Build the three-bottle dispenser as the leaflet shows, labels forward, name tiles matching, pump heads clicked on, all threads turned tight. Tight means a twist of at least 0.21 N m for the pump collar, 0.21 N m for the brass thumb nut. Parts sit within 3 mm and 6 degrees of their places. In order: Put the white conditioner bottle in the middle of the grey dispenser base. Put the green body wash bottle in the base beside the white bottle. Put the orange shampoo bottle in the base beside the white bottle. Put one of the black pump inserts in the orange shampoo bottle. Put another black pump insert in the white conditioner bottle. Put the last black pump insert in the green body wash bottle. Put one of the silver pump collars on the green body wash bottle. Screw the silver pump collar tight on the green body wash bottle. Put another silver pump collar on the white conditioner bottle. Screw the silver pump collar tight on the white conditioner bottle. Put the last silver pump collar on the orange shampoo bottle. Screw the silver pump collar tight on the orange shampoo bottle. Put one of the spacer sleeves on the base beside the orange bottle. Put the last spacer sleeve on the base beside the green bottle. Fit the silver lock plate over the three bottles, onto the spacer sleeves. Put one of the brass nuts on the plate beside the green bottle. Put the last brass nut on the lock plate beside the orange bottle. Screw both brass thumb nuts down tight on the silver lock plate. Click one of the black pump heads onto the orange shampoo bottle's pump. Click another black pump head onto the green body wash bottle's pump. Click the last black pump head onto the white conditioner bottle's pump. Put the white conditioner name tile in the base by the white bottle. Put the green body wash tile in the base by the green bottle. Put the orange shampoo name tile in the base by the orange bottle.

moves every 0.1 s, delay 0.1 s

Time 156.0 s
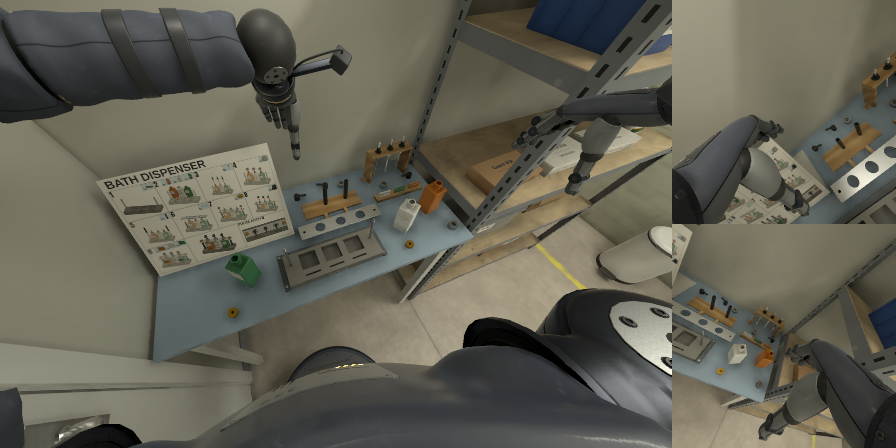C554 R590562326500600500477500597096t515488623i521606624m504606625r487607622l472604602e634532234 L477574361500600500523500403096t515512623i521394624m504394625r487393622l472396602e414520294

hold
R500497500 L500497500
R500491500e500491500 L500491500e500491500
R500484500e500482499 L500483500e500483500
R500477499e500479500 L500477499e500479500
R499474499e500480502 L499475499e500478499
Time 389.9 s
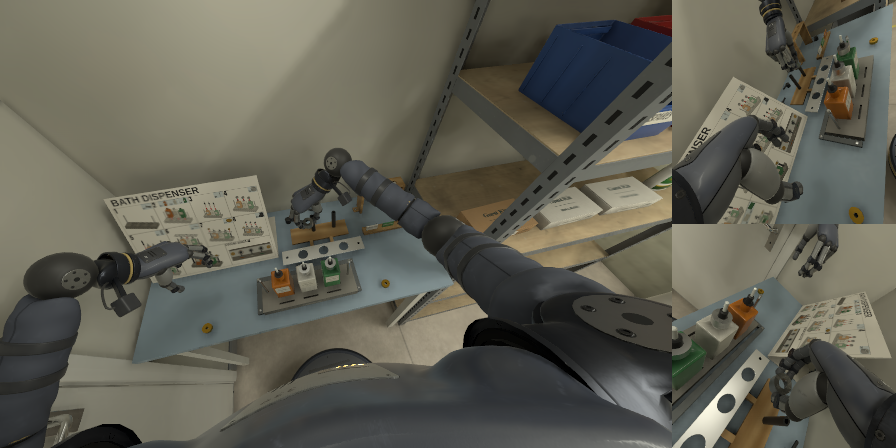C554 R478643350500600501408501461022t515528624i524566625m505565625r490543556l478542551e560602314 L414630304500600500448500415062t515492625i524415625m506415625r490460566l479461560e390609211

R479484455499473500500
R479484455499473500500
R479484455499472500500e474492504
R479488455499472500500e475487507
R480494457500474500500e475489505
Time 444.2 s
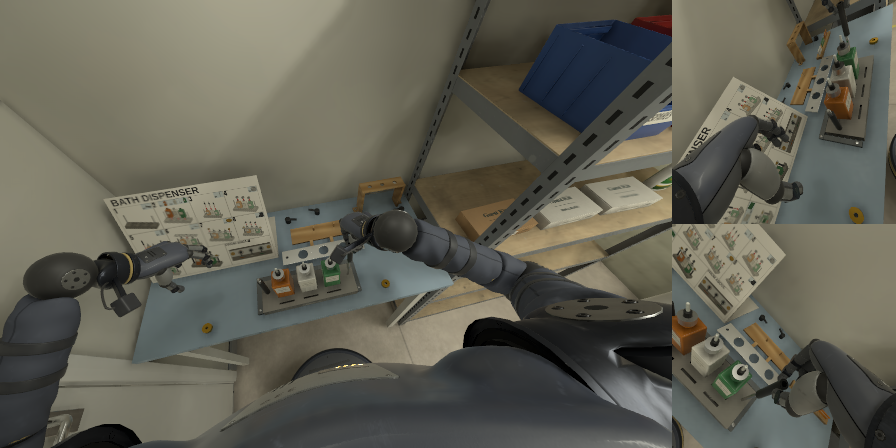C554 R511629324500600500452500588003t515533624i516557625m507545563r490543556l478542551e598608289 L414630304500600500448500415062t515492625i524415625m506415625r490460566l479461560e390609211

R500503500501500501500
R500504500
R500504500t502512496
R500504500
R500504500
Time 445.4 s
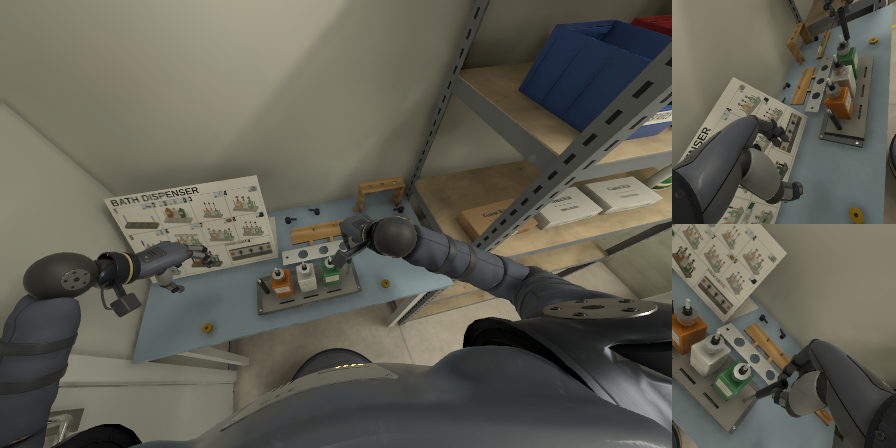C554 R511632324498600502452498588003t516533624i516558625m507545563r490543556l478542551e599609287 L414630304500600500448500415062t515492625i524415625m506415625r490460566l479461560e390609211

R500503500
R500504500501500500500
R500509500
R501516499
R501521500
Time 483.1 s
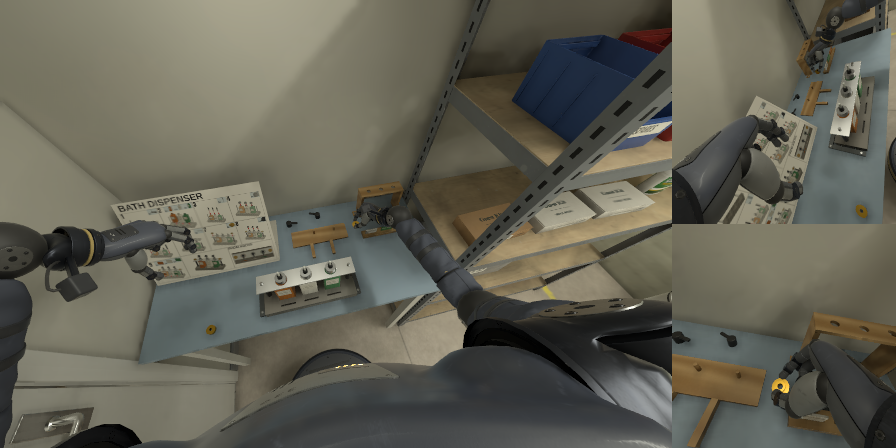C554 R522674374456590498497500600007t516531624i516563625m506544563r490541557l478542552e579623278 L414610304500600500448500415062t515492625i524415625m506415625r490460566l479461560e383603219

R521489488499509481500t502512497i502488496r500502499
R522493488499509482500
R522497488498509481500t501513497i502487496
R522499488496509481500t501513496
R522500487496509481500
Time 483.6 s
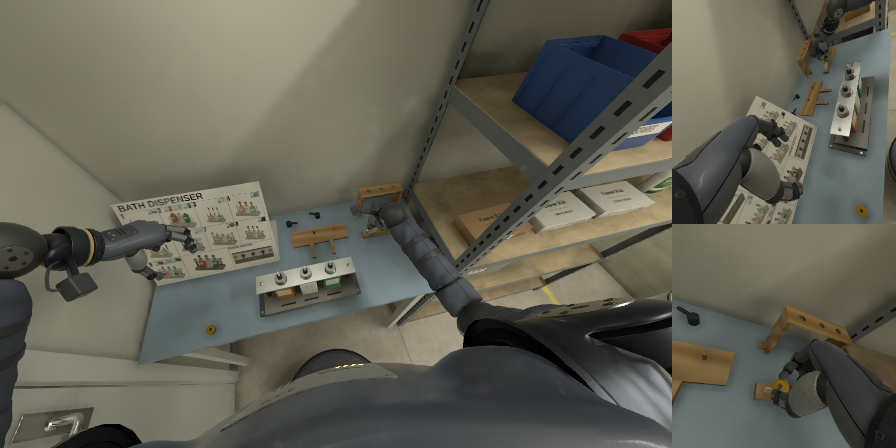C554 R534668368490599502515499599007t516531624i516562625m507545562r490543556l478542551e577626274 L414610304500600500448500415062t515492625i524415625m506415625r490460566l479461560e383603219

R522501488495509482500t500509497i501491497
R522502488494508482500i501495499
R521502488494508482500t498493503i499507503m500498512r500497510l501498509
R513501493496505489500t499496502i499505502m500498511
R504500498498502496500t499494502i499506502m500499510
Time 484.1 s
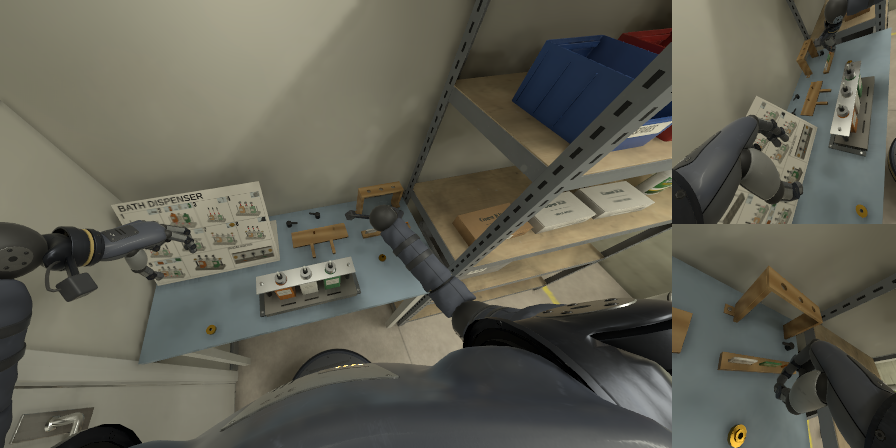C554 R548668361523597493531500595000t516540622i517553623m507544564r490542557l478541552e575626275 L414610304500600500448500415062t515492625i524415625m506415625r490460566l479461560e383603219

Rm500500502r500500502l500500502
R500501499m500500501r500500501
hold
R500500500t500497500i499503500
R500501495503503507500t500489500i499511500
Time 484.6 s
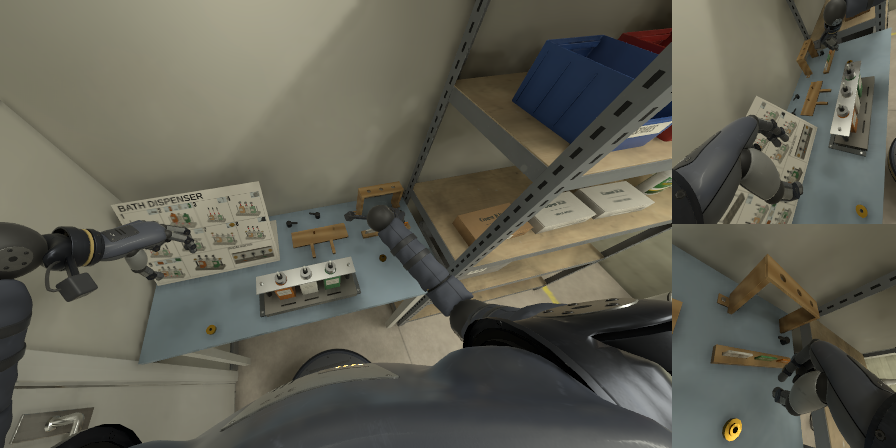C554 R549668361526596491533500594001t515535624i516559625m507543574r490540566l479539559e575626275 L414610304500600500448500415062t515492625i524415625m506415625r490460566l479461560e383603219

R500503487507508517500t500486500i499514500
R501505482509510522500
R501506481511511523500
R501506481512511523500
R500507481513511522500
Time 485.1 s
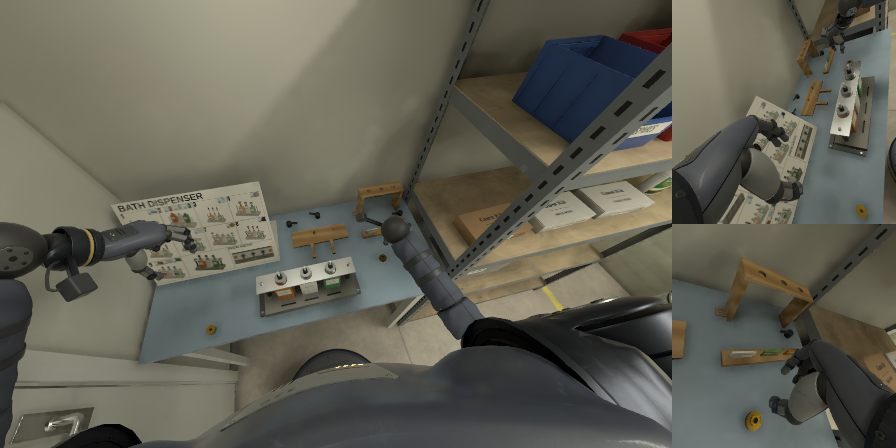C554 R548670355496600502546500589022t515521624i515573625m507543574r490540566l479539559e578628261 L414610304500600500448500415062t515492625i524415625m506415625r490460566l479461560e383603219

R500508481514511521500
R500509481515511521500
R500512483516510520500e494496456
R500515487516511519500e496494465
R501518491514510517500e493496476
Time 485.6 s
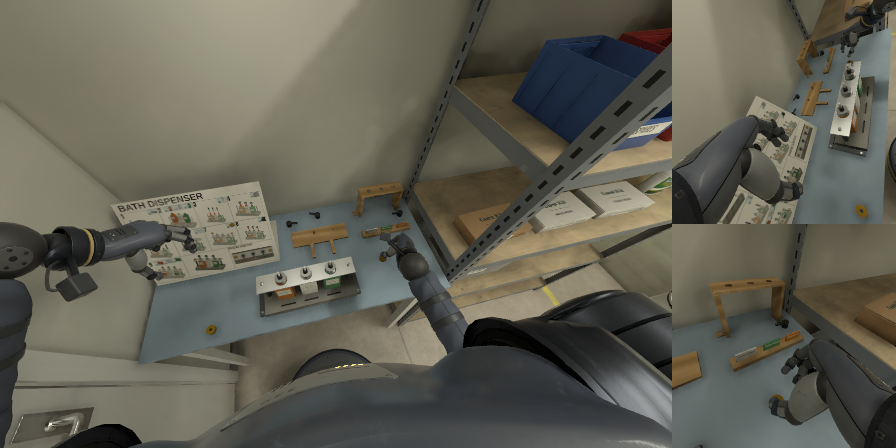C554 R547674346461586532563499578023t515520624i515573625m507543574r490540566l479539559e577628235 L414610304500600500448500415062t515492625i524415625m506415625r490460566l479461560e383603219

R500520495512507513500e482500482
R499515498508504508500
hold
R500500500
hold
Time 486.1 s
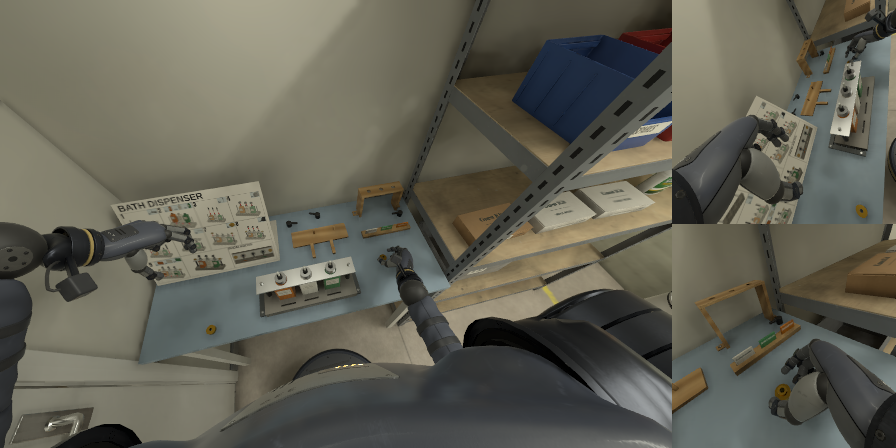C554 R546681344449569551571500570023t515520624i515573625m507543574r490540566l479539559e571627226 L414610304500600500448500415062t515492625i524415625m506415625r490460566l479461560e383603219

hold
hold
R500507500
R499513500
R499513500
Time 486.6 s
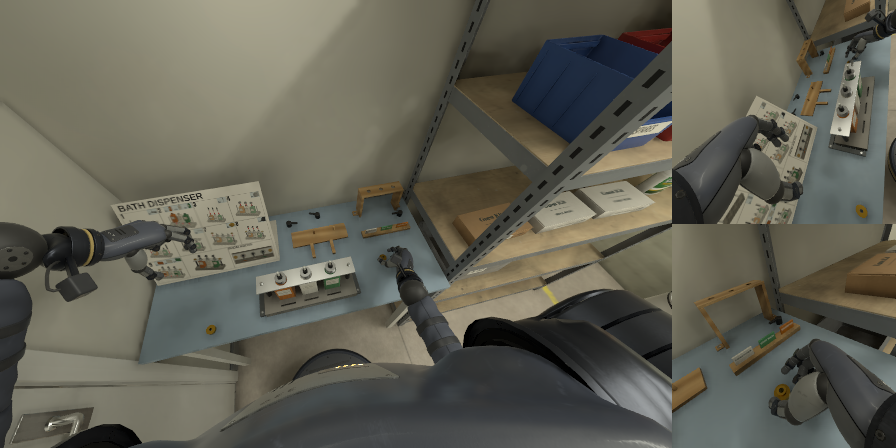C554 R546683344450569551571500570023t515520624i515573625m507543574r490540566l479539559e570627227 L414610304500600500448500415062t515492625i524415625m506415625r490460566l479461560e383603219

R500511500
hold
hold
R500501500t500503500i500497500
Rt499511500i500489500
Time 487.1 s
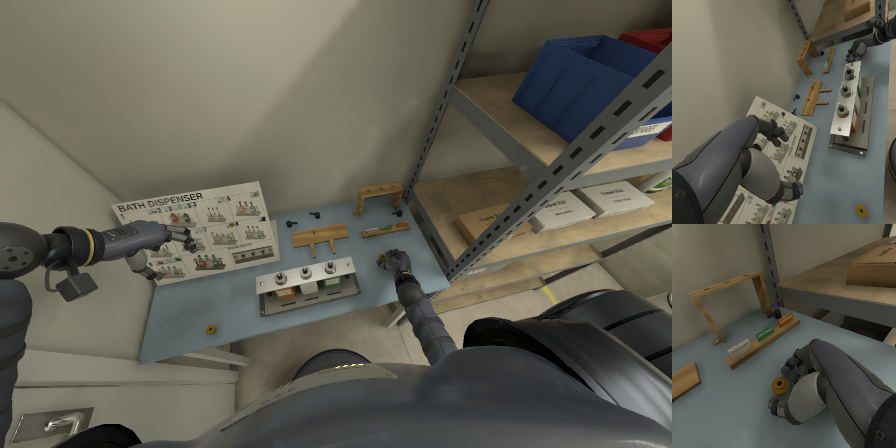C554 R546687344450569552571500570023t515520624i515573625m507543574r490540566l479539559e568628228 L414610304500600500448500415062t515492625i524415625m506415625r490460566l479461560e383603219

hold
Rt499510500i500489500
Rt499499500i500499500
Rt500503499i501495498m500500499r500500499l500500499
Rt500506498i501492497m500500497r500500497l501500497
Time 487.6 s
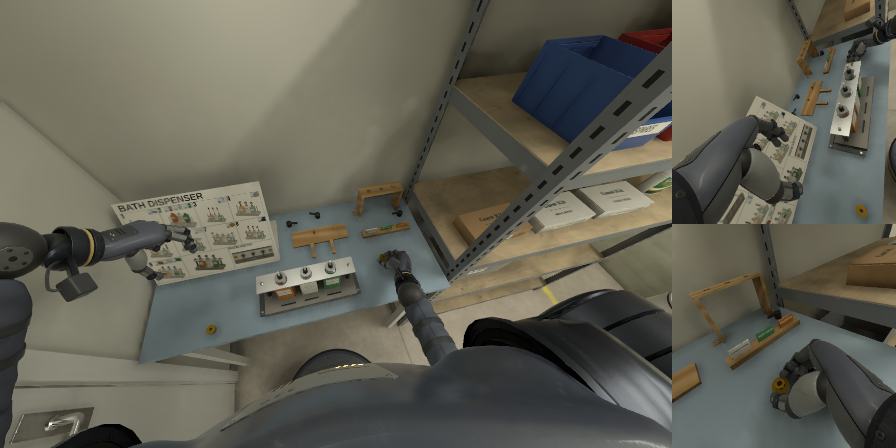C554 R546687344450569552571500570013t515527625i515566626m507543574r490540566l479539559e568628228 L414610304500600500448500415062t515492625i524415625m506415625r490460566l479461560e383603219

hold
Rt500508498i501492498m500500497r500500497
Rm500500497r500500497l500500498
Rm500500497l500500498
R500500500498500498500t499508498m500500497r500500497l500500498
R499496502491500491500m500500497r500500497l501501498e516500511
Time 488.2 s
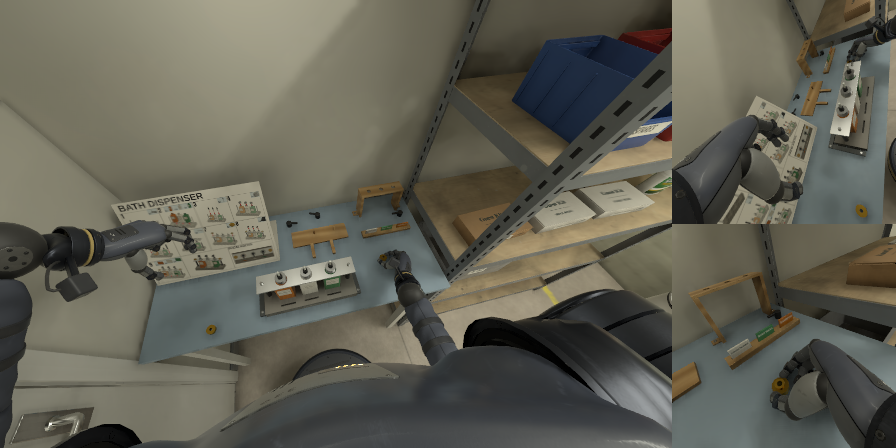C554 R546687344450569551571500570011t516527624i515564625m507543569r490540561l479539555e568628228 L414610304500600500448500415062t515492625i524415625m506415625r490460566l479461560e383603219

R497493504483500484500t499506499i501494499m500500497l500501498e528500526
R497492504480500480500m500501498r500501498e520502534
R497493503479500479500l500501499e507504538
R496495504478500479500t500505499i500494499m500501499r500502499e494506540
R495496504478500480500t500506499i500493499e483506541
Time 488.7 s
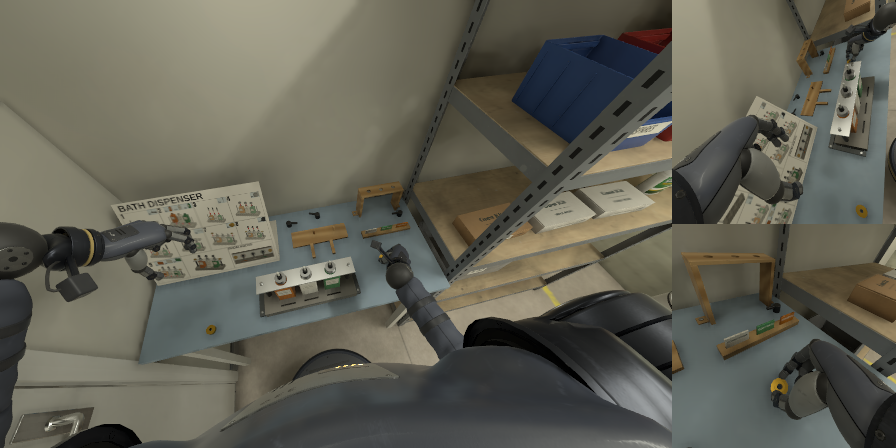C554 R546685344474592528572499570009t515530624i516563625m507544565r490541558l479541553e575629241 L414610304500600500448500415062t515492625i524415625m506415625r490460566l479461560e382603219

R494497504478499480500i501493498m500500499l500500499e484503546
R495498505478499479500t501507498i501493498r499501499e485499550
R496499505479500479500t501508498i501492498e484496553
R496501505479500480500e481492551
R497502505479500479500e474490547
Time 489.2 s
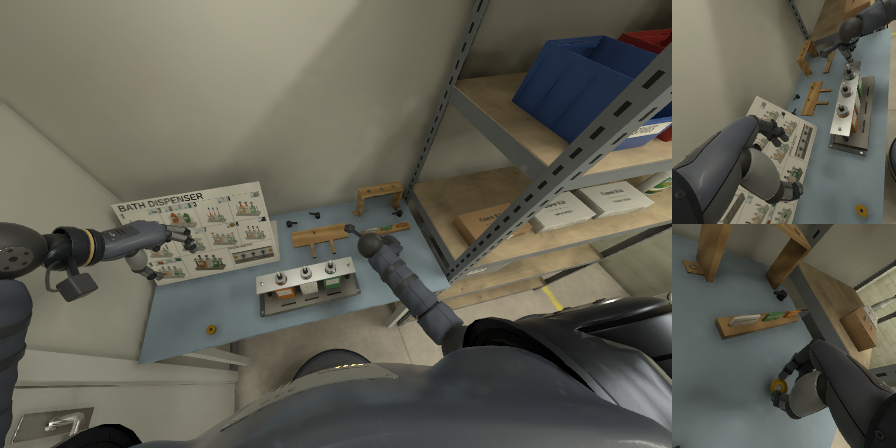C554 R545684344512599488571500570008t515530624i515562625m507544564r490543557l478541552e568630266 L414610304500600500448500415062t515492625i524415625m506415625r490460566l479461560e383603219

R496503504479500479500
R495504504479500480500t500503500
R496505503480500482500t500498501i500501501m499500501r500500501l500500501
R498504501488500488500m499500502r500499502l501500502
R500502500496500496500t500499500i500501500
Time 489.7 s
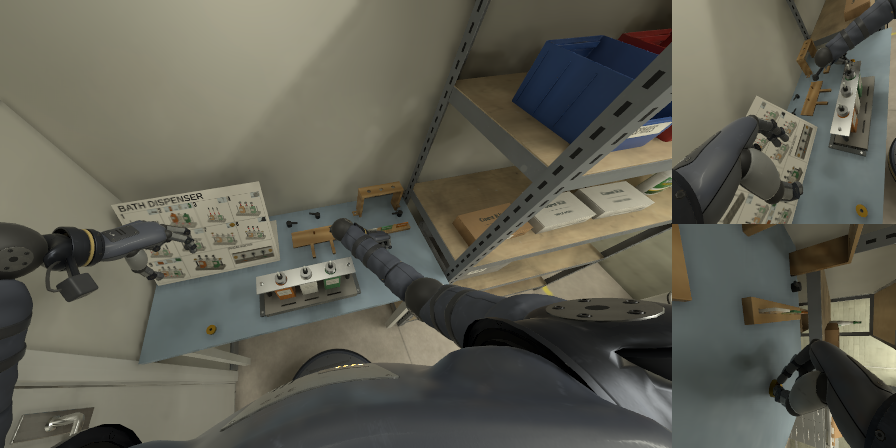C554 R545685345546575453571500570000t516536623i516555624m507544564r490543557l478541552e550623288 L414610304500600500448500415062t515492625i524415625m506415625r490460566l479461560e383603219

Rt500497500i500503500m500500502r500499502
Rt500492501i499510501m500500502r501498503l500500503
Rt499487501i498515501m500498505r501497504l501498505
Ri499513501m500498505r500498504
Rm500499504r500500502
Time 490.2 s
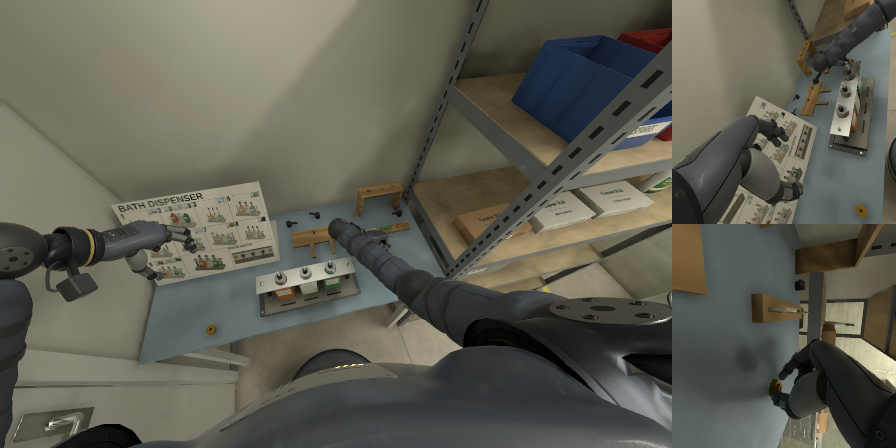C554 R544686345549572450571500570011t515528624i516565625m506544568r490540561l479540556e547621291 L414610304500600500448500415062t515492625i524415625m506415625r490460566l479461560e382603219

Rm500500502r500500502l500500502
Rm500500502
Rm500501502r500500502
Rr500501501
Rm500501501
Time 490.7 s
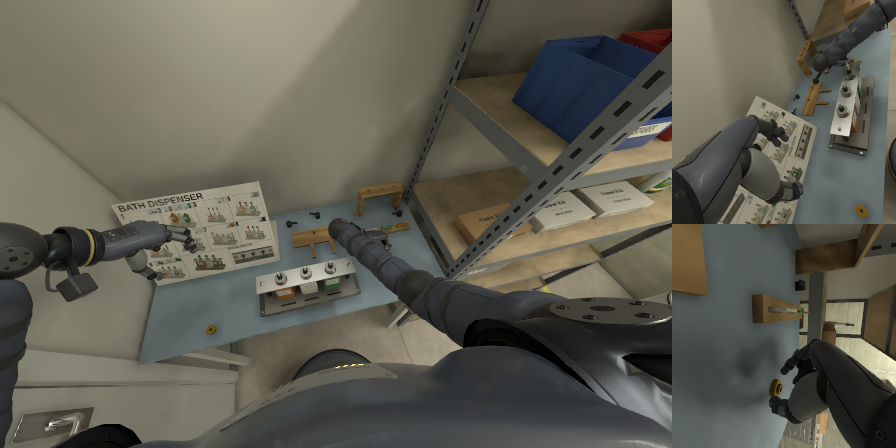C554 R545686345549572450571500570021t515522624i515572626m506542573r491539565l479539559e547621290 L414610304500600500448500415062t515492625i524415625m506415625r490460566l479461560e383603219

hold
hold
R502501497t501499501i500501500
R504502495
R506502494t500499500
R505502495
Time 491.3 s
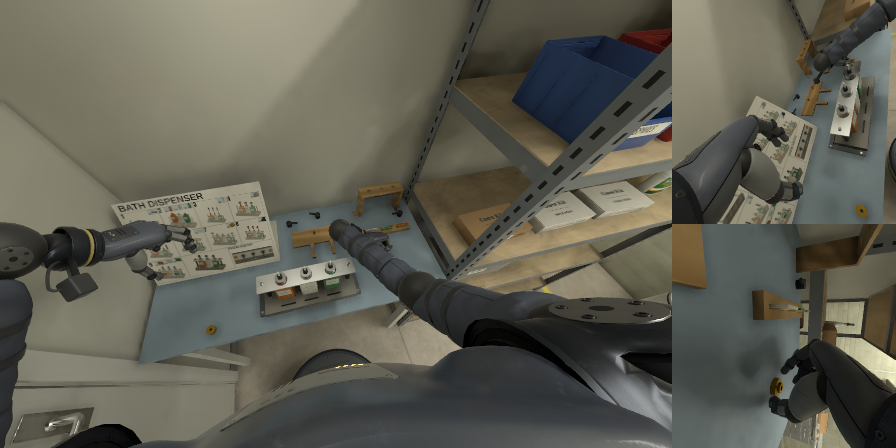C554 R545686344549572450571500570022t515521625i515573626m506543574r491540566l479539560e548622289 L414610304500600500448500415062t515492625i524415625m506415625r490460566l479461560e383603219

R503503497
R501503499
hold
hold
Rt501504500i500495500
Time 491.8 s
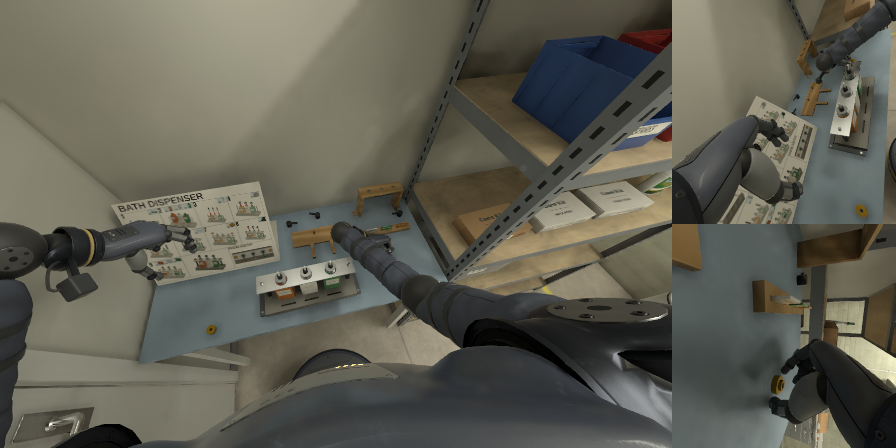C554 R547687343549572450571500570023t514521624i515574626m506543574r491540566l479539560e549623288 L414610304500600500448500415062t515492625i524415625m506415625r490460566l479461560e383603219

Rt500512500i500487500
hold
Rt501510500i501492499
Rt501500500i501495499
Rt501504498i501490497m500500499r499501499l500500499
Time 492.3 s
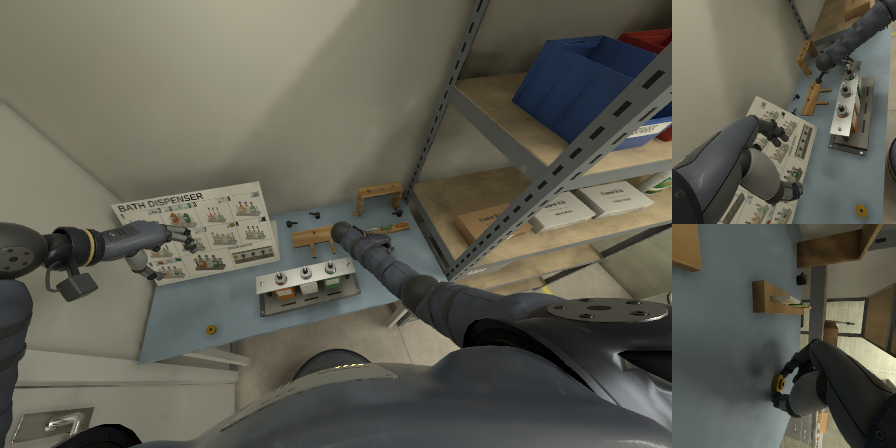C554 R547687343549572451571500570011t514529625i515566626m506543574r491540566l479539560e549623288 L414610304500600500448500415062t515492625i524415625m506415625r490460566l479461560e383603219

Rt502506498i502488497m500500497r500500497l500500497
Rt502508498
Rt501509498m500500497r500500497
Rm500500497r500500497l501500498
Rm500500497l501501498
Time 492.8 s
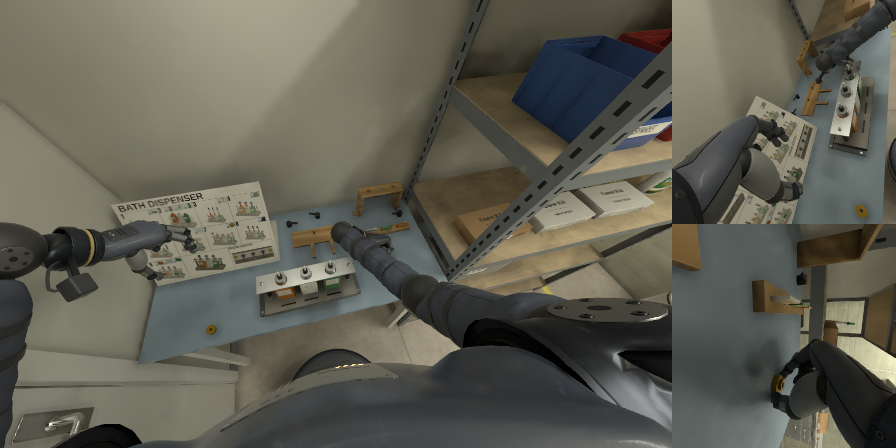C554 R547687343549572450571500570011t514528624i515564626m506544571r490540562l479539557e549623288 L414610304500600500448500415062t515492625i524415625m506415625r490460566l479461560e383603219

R500501499501500501500m500500497r500500497l501501498
R501498498506500506500m500500497r500500497l500500498
R503496497511500511500
R505495496513500513500m500500497r499501498l500500498
R505495496513500513500t501506499i500493499m500501498l500501499
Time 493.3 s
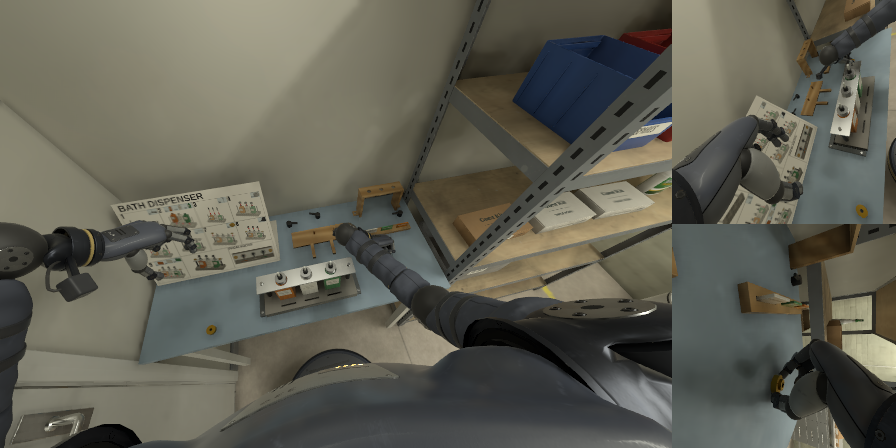C554 R547686342540582459571500570011t515528624i515564626m507544566r491540558l479540554e555625283 L414610304500600500448500415062t515492625i524415625m506415625r490460566l479461560e383603219

R504496496513500513500t501505499i500494499m500501500r499502500
R504497497513500513500m500500502r500501501l500500501
R504497497513500513500r500501502
R504498496514500513500t500506499m500499502r500500502l500500502
R504499495514500513500e524500474
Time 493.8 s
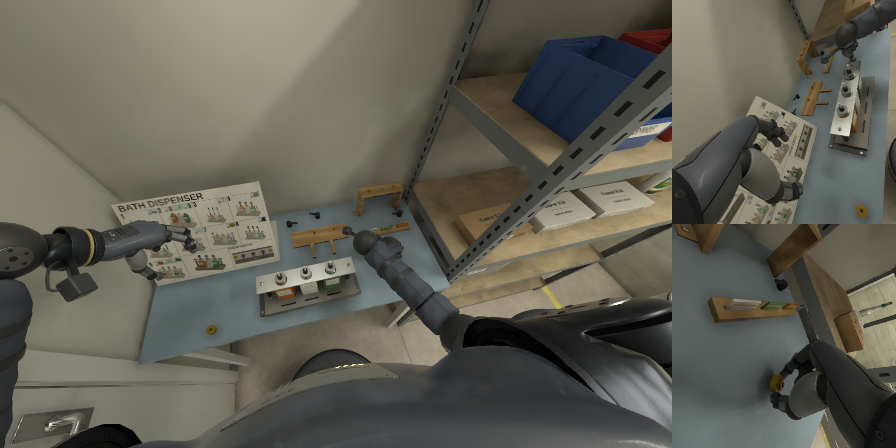C554 R549685341518597482571500570012t515527624i515565626m507544566r490542559l478540554e568629268 L414610304500600500448500415062t515492625i524415625m506415625r490460566l479461560e383603219

R505499495513500513500
R505499496513500513500
R504500495513500513500
R504500495514500513500
R505500496514500513500
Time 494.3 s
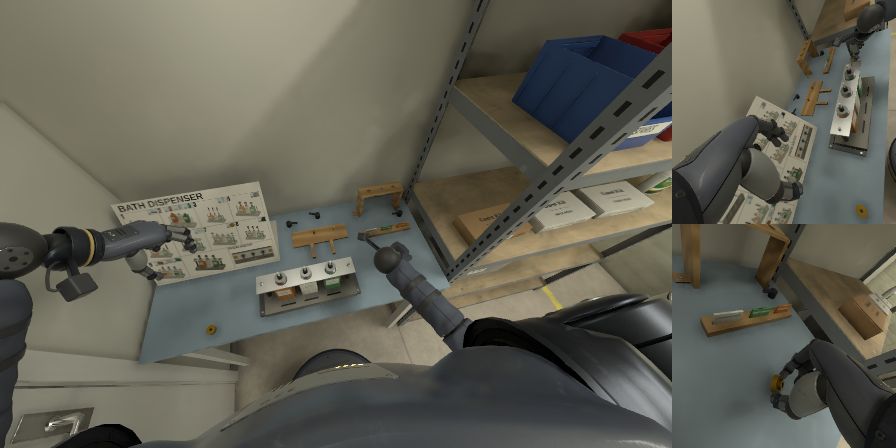C554 R550685340493599508571500570011t515527625i515565626m507543567r490541560l478541555e580628253 L414610304500600500448500415062t515492625i524415625m506415625r490460566l479461560e383603219

R505501495513500514500
R505501495513500513500
R504502496514500513500
R504502496514500513500e509493477
R504503496514500513500e505494478
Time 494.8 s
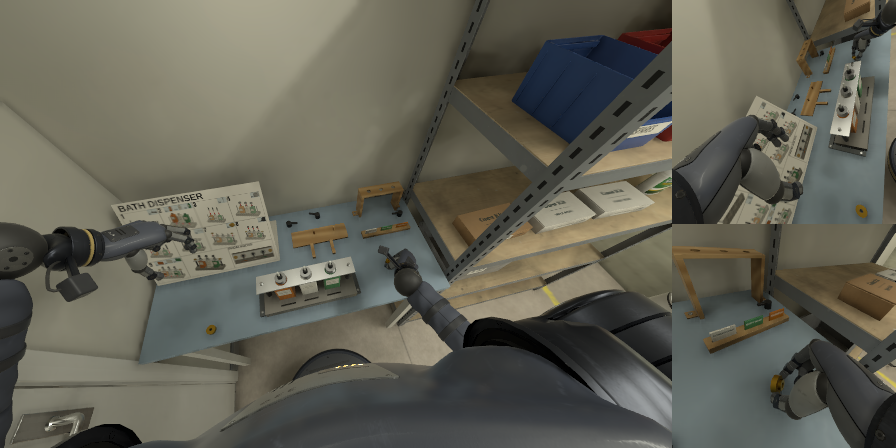C554 R551685339468589532571500570011t515527625i515565626m507543567r490541560l478541555e588624239 L414610304500600500448500415062t515492625i524415625m506415625r490460566l479461560e383603219

R504503496514500513500
R504503496513500514500
R503503496512500513500
R501503497508500507500
hold
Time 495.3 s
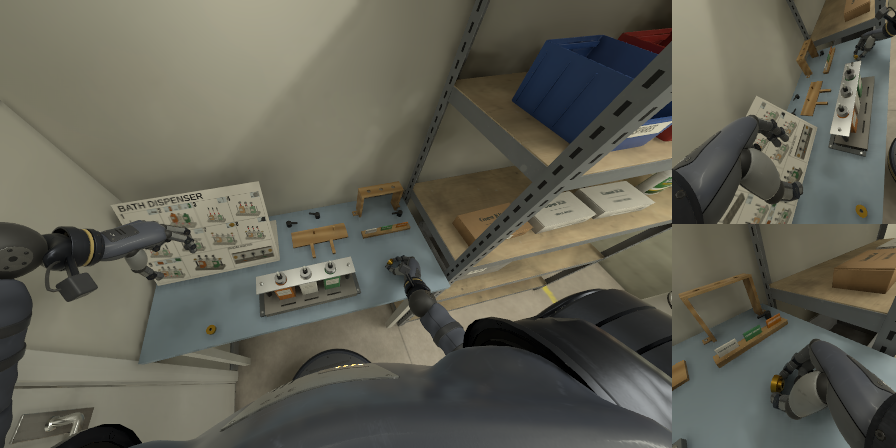C554 R552686337449569551571500570011t515527625i515565626m507543567r490541560l478541555e586623227 L414610304500600500448500415062t515492625i524415625m506415625r490460566l479461560e383603219

hold
hold
hold
Rt500504499i501495499
R500500500t500501500i500498500
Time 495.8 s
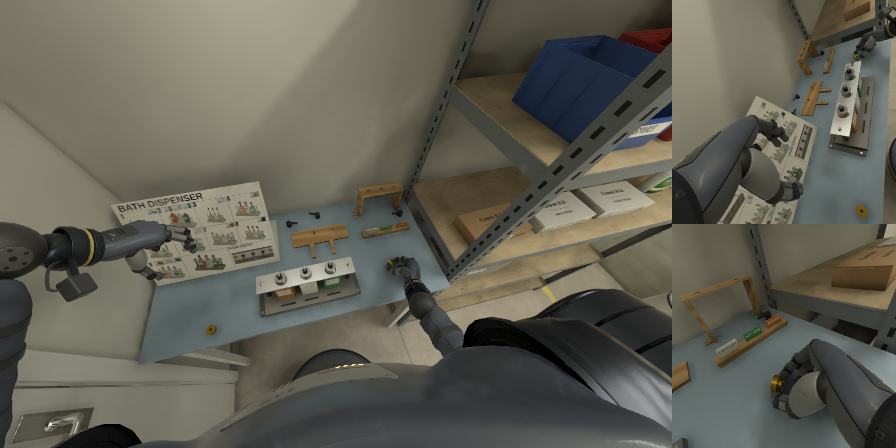C554 R552686337449569552571500570011t515527625i515565626m507543567r490541560l478541555e583623225 L414610304500600500448500415062t515492625i524415625m506415625r490460566l479461560e383603219

Rt500499500i500501500
Rt500498500i500502500
Rt500497500i500503500
Rt500496500i499504500
Rt501494500i500508499m500500502r500500502l500500502
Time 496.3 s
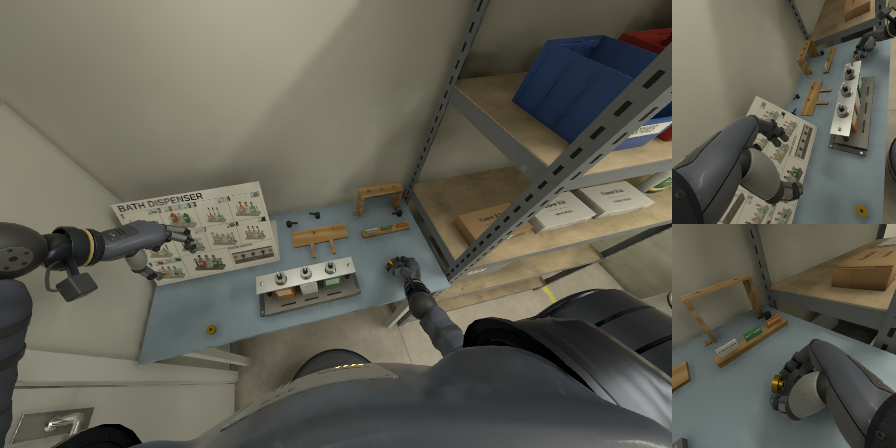C554 R552686337449569552571500570016t514525625i515567626m507543567r490541560l478541555e583623225 L414610304500600500448500415062t515492625i524415625m506415625r490460566l479461560e383603219

Rt500496500i500506499m500499503
Ri500503499m500499504
Rm500500505r500500502l500500502
Ri500499500r500500502
Rt500501500r500500502
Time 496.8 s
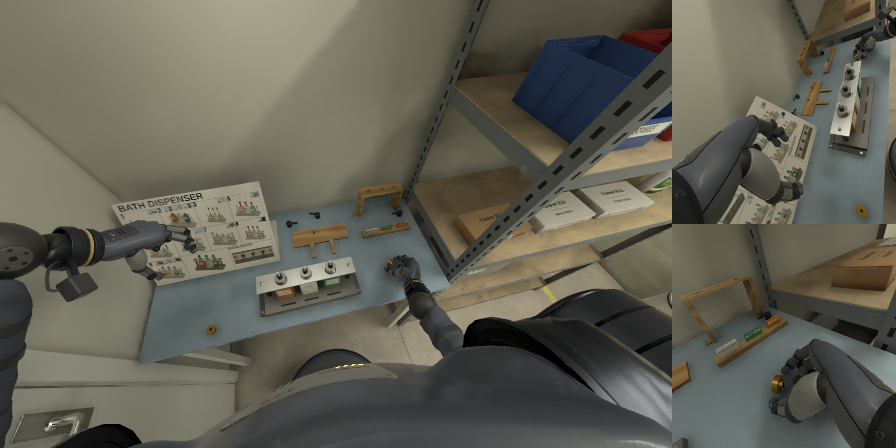C554 R552686337449569552571500570023t515520625i515573625m507543573r490541563l478541557e583623225 L414610304500600500448500415062t515492625i524415625m506415625r490460566l479461560e383603219

Rr500500502l501499501
hold
Rr500499501
R500499501499500499500t500499500r500499501l501499501
R499497503492500492500
R497495504483500484500
R496496504479500480500
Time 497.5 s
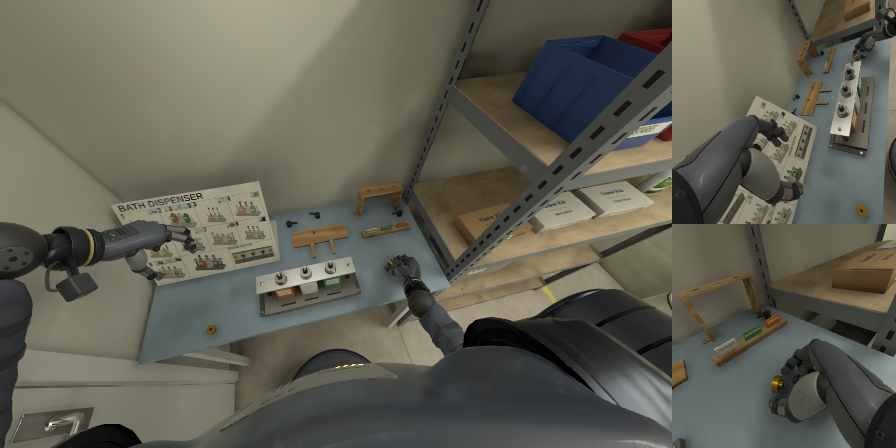C554 R552686338453574549571499570022t515520625i515573626m507543574r490540566l479539560e587623228 L414610304500600500448500415062t515492625i524415625m506415625r490460566l479461560e383603219

R495497504478500479500
R494497504478500479500
R493497504478500479500e482511541
R494499504478500479500
R496500505478500479500
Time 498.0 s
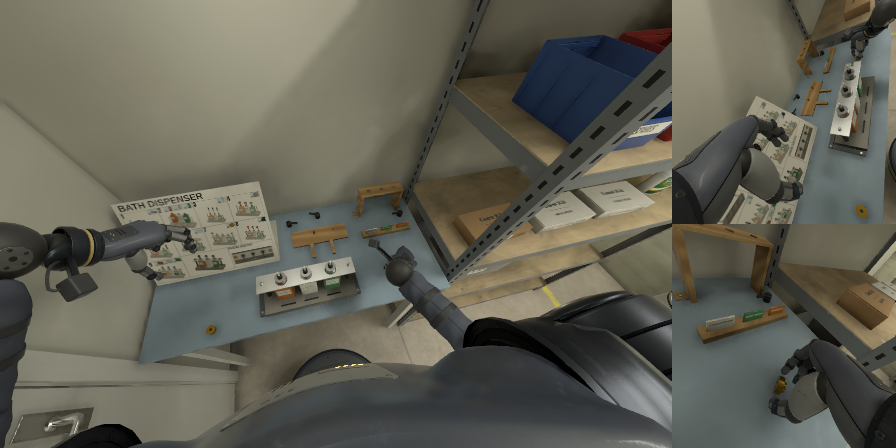C554 R551685338487598514572500570023t515520625i515573626m507543574r490540566l479539560e586626248 L414610304500600500448500415062t515492625i524415625m506415625r490460566l479461560e383603219

R496500505478500480500
R496500505479500480500
R495501504479500479500
R495502503479500479500
R496503504479500480500
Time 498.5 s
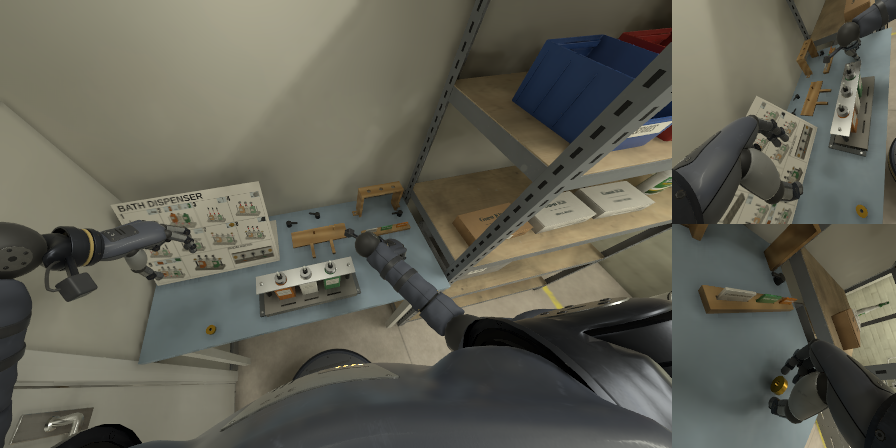C554 R550685339526593474572500570023t515520625i515573626m507543574r490540566l479539560e569629270 L414610304500600500448500415062t515492625i524415625m506415625r490460566l479461560e383603219

R497504504480500481500
R498502502488499488500
Rt500505500i500495500
R501500499500500500500t501513500i501487500
Rt500513500i501487500
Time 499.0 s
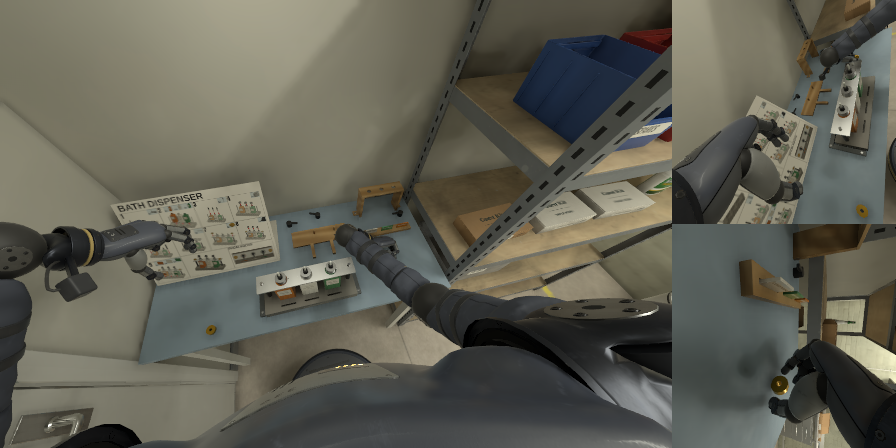C554 R550686339548573451571500570022t515521625i515572626m507543574r490540566l479539560e556625284 L414610304500600500448500415062t515492625i524415625m506415625r490460566l479461560e383603219

Rt500504499i500496499
Rt501507497i501493497m500500498r500500498l500500498
Rt502512496i502489496m500500497r500500497
Rt501513496i502488496l501500497
Rm500500497r500500497l501501497
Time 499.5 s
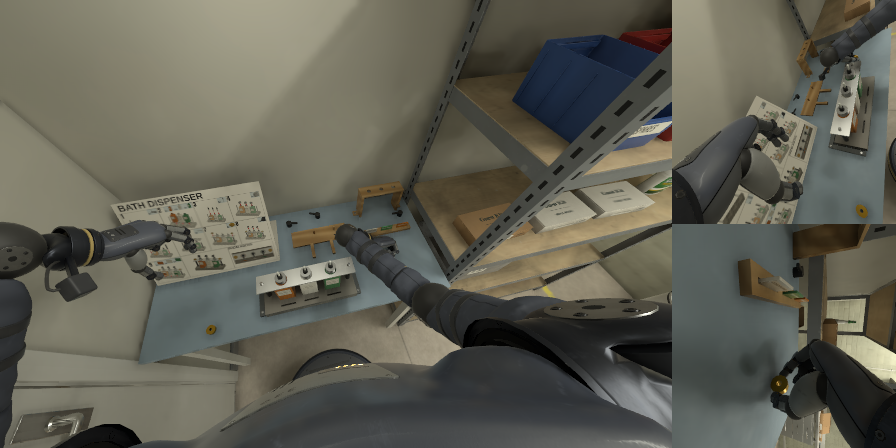C554 R550686339548573451571500570010t515528624i515565625m507543572r490540564l479539558e555625284 L414610304500600500448500415062t515492625i524415625m506415625r490460566l479461560e383603219

Rm500500497r500500497
Rt501512497m500500497l500500498
Rm500500497r500500497l500500498
R500499500501500501500
R502497499507500507500m500500497r500501497l500501498
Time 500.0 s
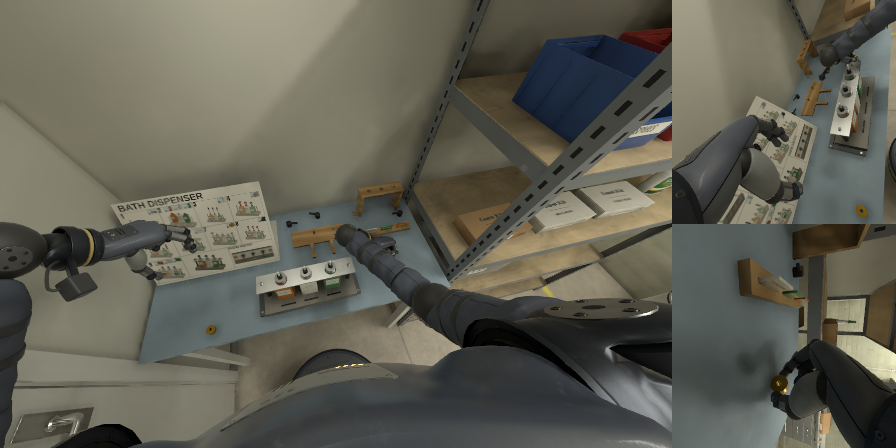C554 R550686340548573452571500570010t515529624i516564625m507543567r490540560l479540554e555625284 L414610304500600500448500415062t515492625i524415625m506415625r490460566l479461560e383603219

R503495497513500513500
R504495496516500515500m500500497r500501498l500501498e531507474
R504496496516500516500
R503497497516500516500
R503498497516500516500m500501499r499501499l500501499
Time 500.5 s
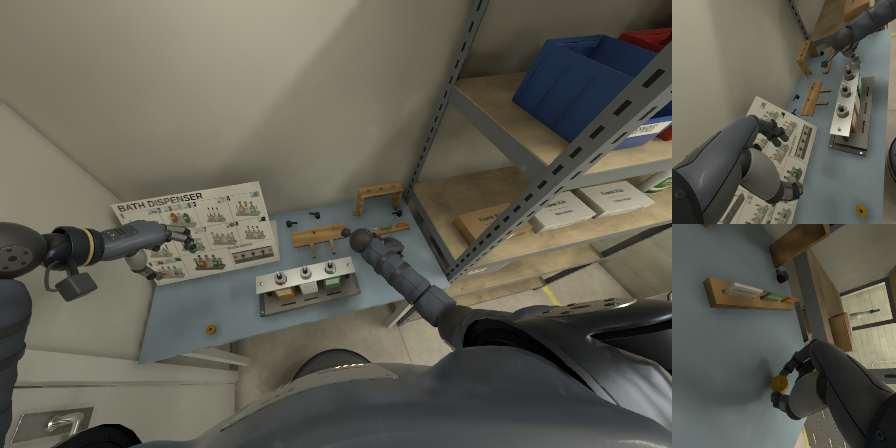C554 R551684339526593473571500570010t515529624i516564625m507543564r490541557l478541552e568628273 L414610304500600500448500415062t515492625i524415625m506415625r490460566l479461560e382603219

R503500497516500516500
R503501497516500516500
R503500497516500516500
R504501496516500516500
R503502496517500516500e522492470
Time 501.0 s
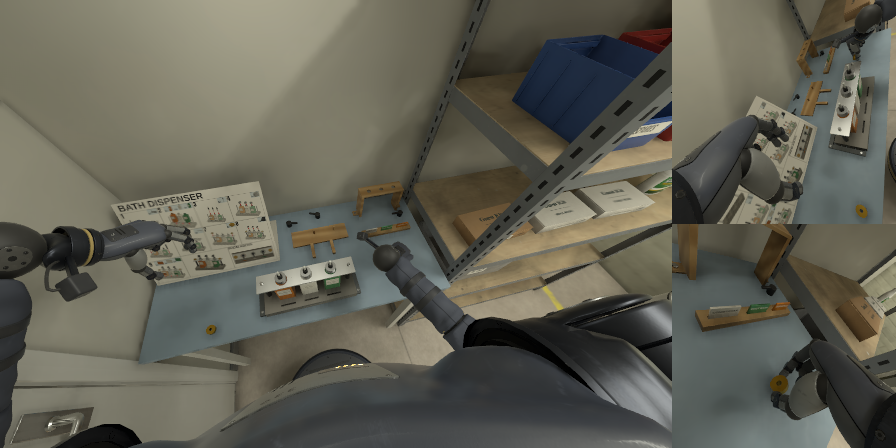C554 R551684339496600503571500570010t515529624i516564625m507544563r490542556l478542551e581628256 L414610304500600500448500415062t515492625i524415625m506415625r490460566l479461560e383603219

R503501497517500516500e520491472
R503502497516500516500
R503502497516501516500
R503503497517501516500
R503504497517500515500
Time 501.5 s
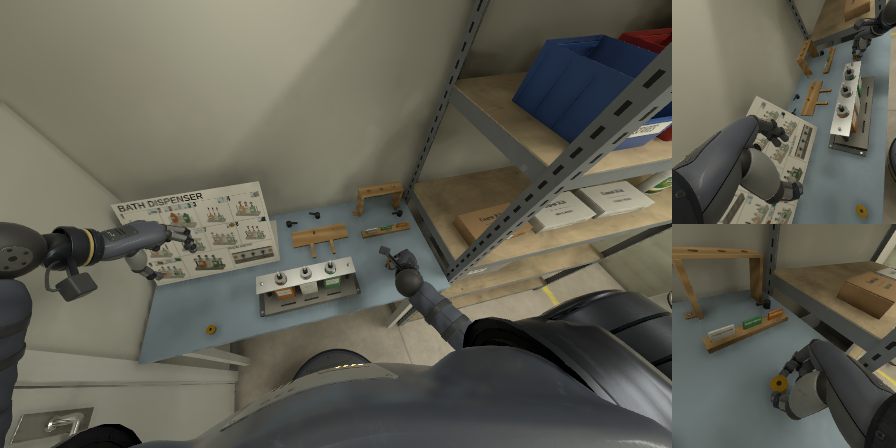C554 R551685338467588533572500570010t515529624i516564625m507544563r490542556l478542551e590624239 L414610304500600500448500415062t515492625i524415625m506415625r490460566l479461560e383603219

R502505497517500515500
R502505498515500515500
R501505498509499509500e486502486
R500503498503500503500
R500501500
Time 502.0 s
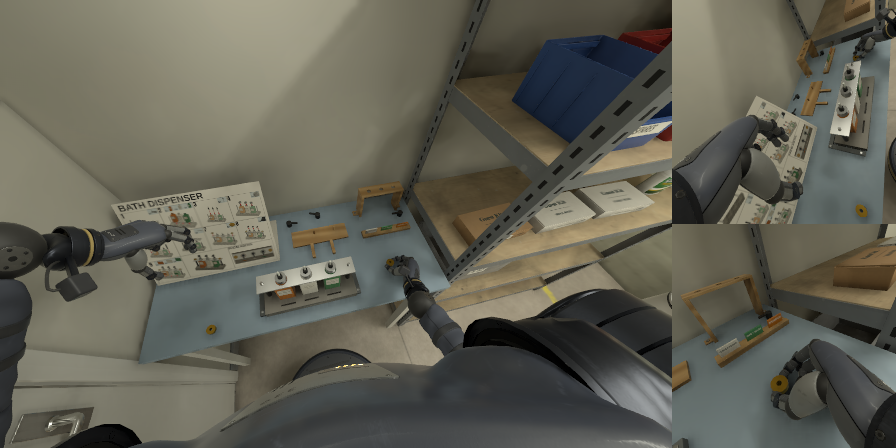C554 R552687338449569552571500570010t515529624i516564625m507544563r490542556l478542551e585623227 L414610304500600500448500415062t515492625i524415625m506415625r490460566l479461560e383603219

hold
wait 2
Rt501506499i501494499
R500500500t501500500i500499500
Rt500499500i500502500
Rt500497500i500503500
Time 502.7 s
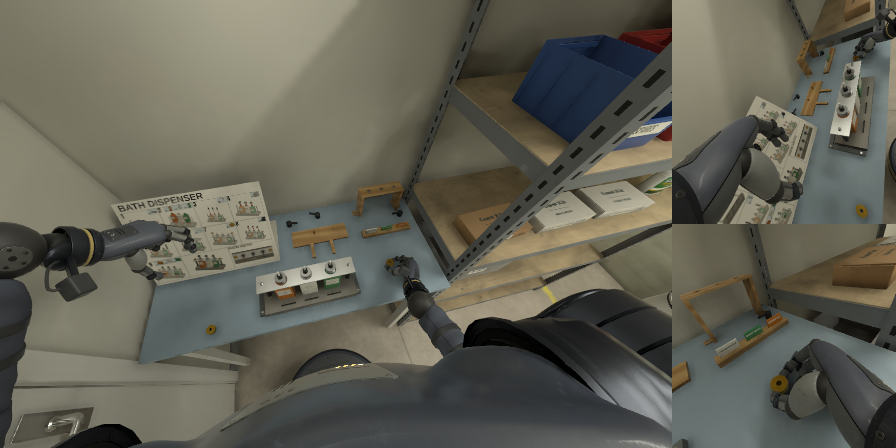C554 R552687338449569552572500570012t516527624i516565625m507544563r490542556l478542551e584623226 L414610304500600500448500415062t515492625i524415625m506415625r490460566l479461560e383603219

Rt500496500i500504500
Rt500494500i500506500m500499503r500499502l500499501
Rm500500506l500500503
Rm500498507r500499506l501498504
Rm499500506l501498506
